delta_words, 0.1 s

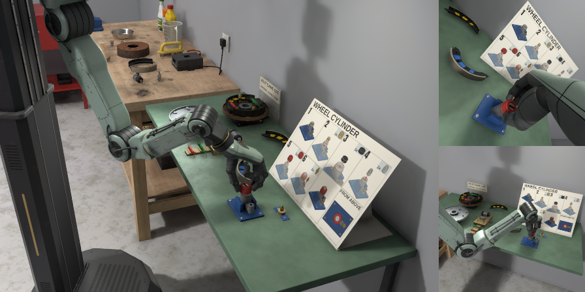R 93 758 1101, 7 99 -12, 96 -3 28, 28, tips 20 31 149, 31 77 150, 8 78 149, -13 51 67. Base. Camera 1728, 1 49 87, 100 -2 0

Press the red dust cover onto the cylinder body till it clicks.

R right 3 down 1 away 2 close 15t501516496i499492498m500494497r500499500 B500500500
